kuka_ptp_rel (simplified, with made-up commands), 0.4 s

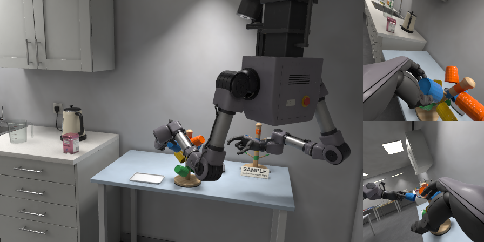R joints -30 13 126 93 -41 -23, 336 -85 1064, 16 93 -34, 90 0 43, 72, tips 15 3 124, 24 90 126, 5 90 126, -11 40 66, -27 38 59. L joints 1 11 113 40 -60 49, 529 190 1071, 21 -84 -50, -93 -33 16, 42, tips 15 -18 124, 23 -75 125, 5 -75 125, -12 -43 55, -28 -40 51. Torso joints 616. Base. Camera -879 1054 1568, 81 -54 -22, -54 -84 3

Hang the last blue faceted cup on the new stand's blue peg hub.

R: PTP_REL {A1 0.02, A2 0.12, A3 0.00, A4 0.07, A5 0.07, A6 0.02}
R: GRIP(71.6)
L: PTP_REL {A1 0.52, A2 -0.74, A3 -0.41, A4 -1.43, A5 0.06, A6 -0.01}
L: GRIP(27.6)
